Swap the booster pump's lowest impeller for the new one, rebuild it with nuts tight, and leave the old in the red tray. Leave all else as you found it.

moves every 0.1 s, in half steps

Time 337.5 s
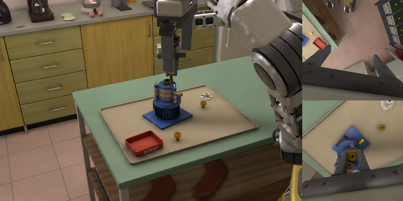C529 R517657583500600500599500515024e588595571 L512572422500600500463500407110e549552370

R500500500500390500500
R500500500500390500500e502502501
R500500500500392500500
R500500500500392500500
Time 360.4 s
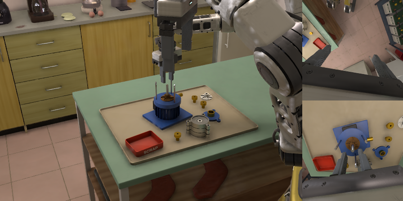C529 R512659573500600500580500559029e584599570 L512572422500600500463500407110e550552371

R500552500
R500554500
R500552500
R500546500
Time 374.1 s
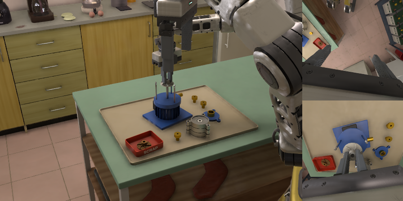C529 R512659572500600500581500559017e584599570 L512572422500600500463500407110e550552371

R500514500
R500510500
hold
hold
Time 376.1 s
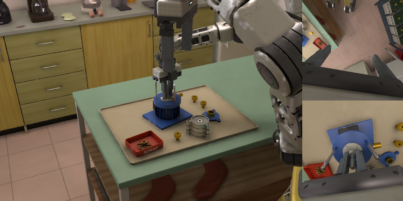C529 R512675572500600500581500559017e583606570 L512572422500600500463500407110e550552371

hold
hold
hold
R500496500
R500478500
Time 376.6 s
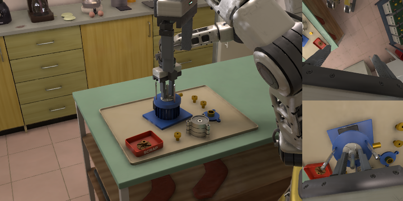C529 R512675572500600500581500559029e583606570 L512572422500600500463500407110e550552371

R500454500
R503426495
R511410488
R531422469e530462507
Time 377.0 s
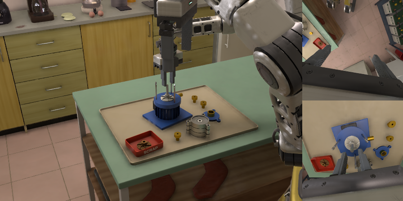C529 R514659571499600500581500559029e585600571 L512572422500600500463500407110e550552371

R550450450e550466513
R566478434
R573494426498500499540
R575504422499500497540
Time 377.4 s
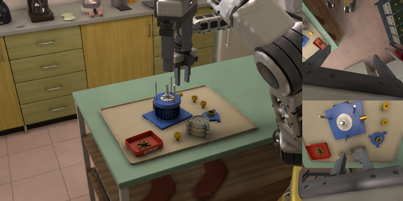C529 R528654557499600500581500559051e597595574 L512572422500600500463500407110e550552371

R573514426499500497540
R566538434498500499517
R553566445
R535588465
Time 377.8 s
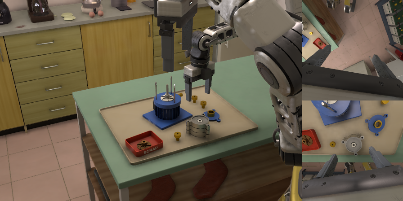C529 R541664544500600500581500559084e604598577 L513572422500600500463500407110e550552371

R517596482e494524503
R507584492
R501560498
R500532500
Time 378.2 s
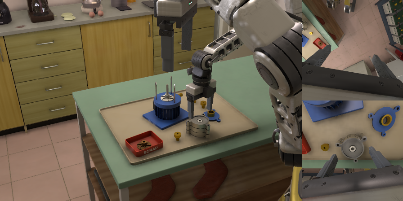C529 R542680542500600500581500559084e602603577 L512572422500600500463500407110e550552371

hold
hold
hold
R500520500
R499542502
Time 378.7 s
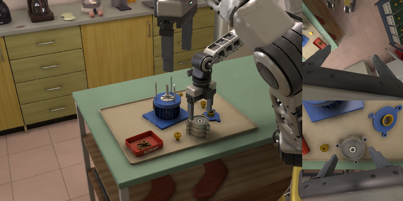C529 R542682542500600500581500559084e602604577 L512572422500600500463500407110e550552371

R499560502
R500564500
R501560498
R500550500
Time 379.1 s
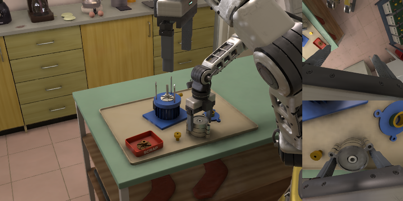C529 R542693542500600500581500559084e598610577 L512572422500600500463500407110e550552371

R500530500
R500512500
hold
hold
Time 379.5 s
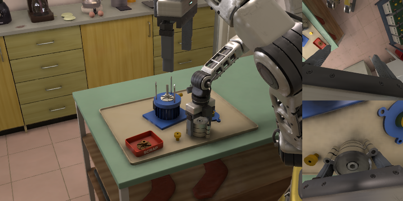C529 R542699542500600500581500559084e597611577 L512572422500600500463500407110e550552371

R500500500500500500472
hold
hold
hold
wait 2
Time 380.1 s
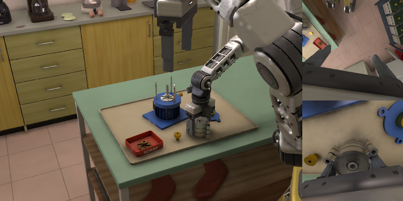C529 R542699542500600500581500559070e597611577 L512572422500600500463500407110e550552371

R500476500
R500450500e512474502
R497416501
R498394499
